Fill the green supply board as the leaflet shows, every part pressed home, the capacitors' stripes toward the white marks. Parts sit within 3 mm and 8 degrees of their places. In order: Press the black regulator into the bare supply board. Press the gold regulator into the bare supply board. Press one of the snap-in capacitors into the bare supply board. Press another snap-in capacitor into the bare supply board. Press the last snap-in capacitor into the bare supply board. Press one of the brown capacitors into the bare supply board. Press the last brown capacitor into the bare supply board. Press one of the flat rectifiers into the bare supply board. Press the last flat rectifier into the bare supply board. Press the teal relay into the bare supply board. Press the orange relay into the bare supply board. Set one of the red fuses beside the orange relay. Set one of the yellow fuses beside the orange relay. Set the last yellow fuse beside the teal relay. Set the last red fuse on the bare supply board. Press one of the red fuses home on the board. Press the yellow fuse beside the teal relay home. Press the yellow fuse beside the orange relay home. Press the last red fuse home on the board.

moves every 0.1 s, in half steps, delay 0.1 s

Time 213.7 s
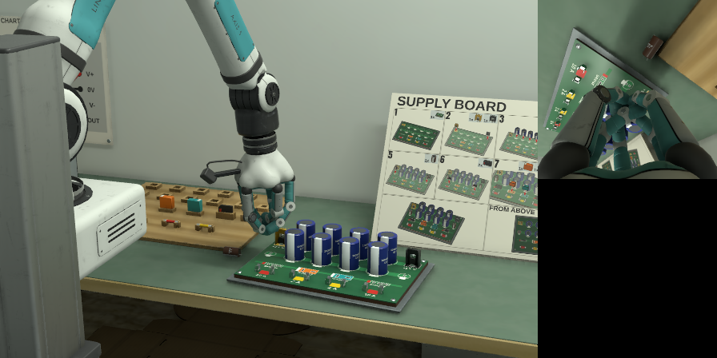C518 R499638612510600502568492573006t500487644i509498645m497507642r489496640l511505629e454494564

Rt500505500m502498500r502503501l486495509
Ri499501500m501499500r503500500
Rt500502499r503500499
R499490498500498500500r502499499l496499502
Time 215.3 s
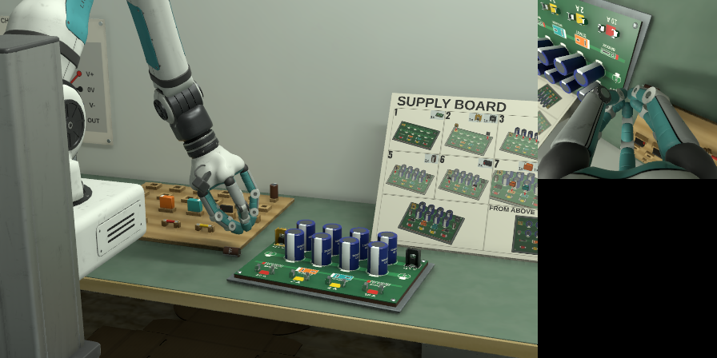C518 R486636616545589497453526585010t500487647i512496647m507510647r492511647l489497646e439492570

R467500506451428480500
R470502507449432479500
R470506507447434480500
R471520506446440483500
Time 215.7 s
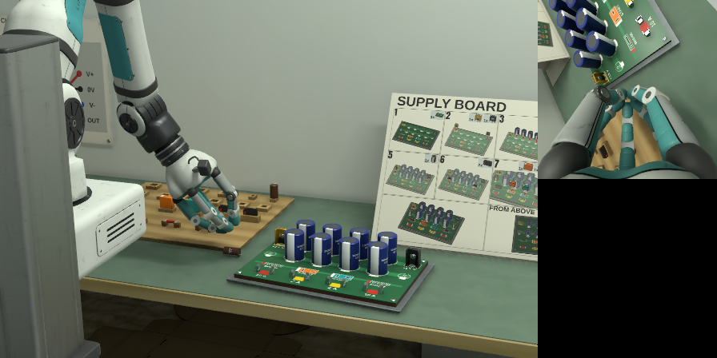C518 R479636617561579495426559534010t500487647i512496647m507510647r492511647l489497646e432495576

R475536504450448485500
R483534502465466489500
R491522500481482494500
R496510497
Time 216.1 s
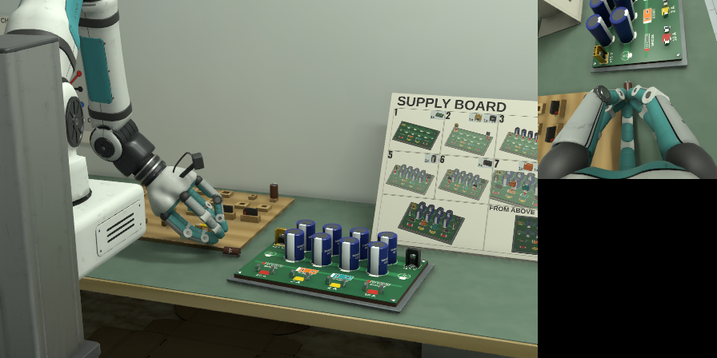C518 R474642619572570493431570482010t500487647i512496647m507510647r492511647l489497646e426503587

R500504496500498500500
R501500497500500500500
hold
hold
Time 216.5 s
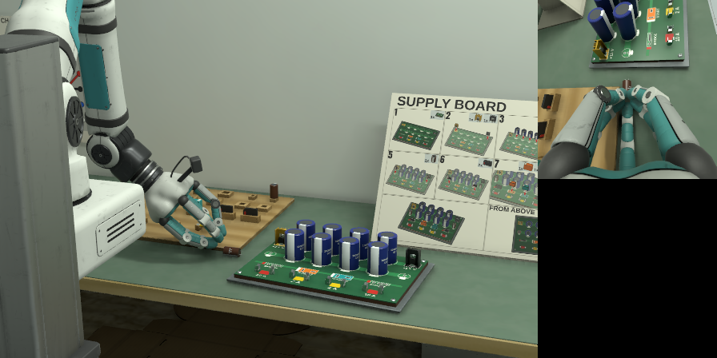C518 R473644619572569493432570477010t500487647i512496647m507510647r492511647l489497646e425505588

Rt500495499i506498499m505506499r504494498l492497500
Rr513482486
Rr513482485
Rm502503501r513483484
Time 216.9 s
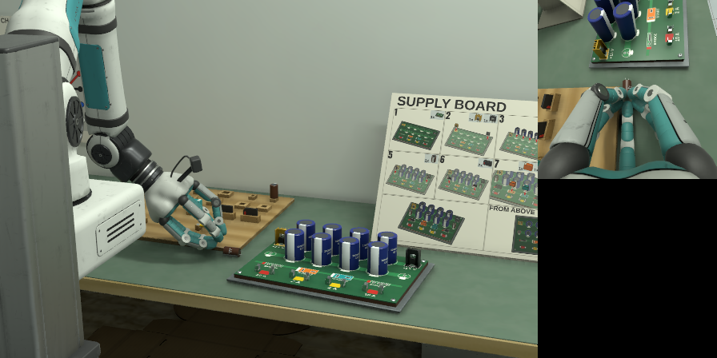C518 R473644619572569493432570477011t500484646i515495646m510513646r496505645l484495646e425505588

Rr509487484
Rr507490486
Rr504494488
Rr502497490
